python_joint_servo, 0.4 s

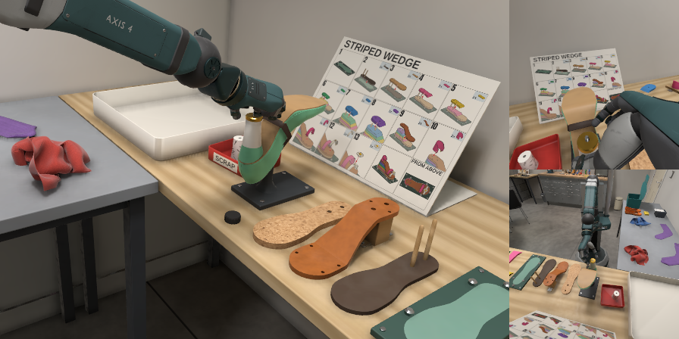R joints 9 26 90 8 59, 764 -80 986, 56 43 -71, 61 -79 0, 35, tips 15 11 124, 15 80 125, 6 43 67. Torso joints 474. Camera -38 -565 1326, 77 46 -44, 54 -84 8
arm.servo_j([0.165, 0.456, 1.573, 0.141, 1.025])
arm.gripper.move(0.035)
arm.move_thumb(0.015, 0.011, 0.124)
arm.move_index(0.015, 0.080, 0.125)
arm.move_middle(0.006, 0.043, 0.067)
torso.move(0.474)

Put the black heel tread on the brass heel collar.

arm.servo_j([0.195, 0.420, 1.569, 0.281, 0.876])
arm.gripper.move(0.036)
arm.move_index(0.015, 0.082, 0.126)
arm.move_middle(0.006, 0.043, 0.074)
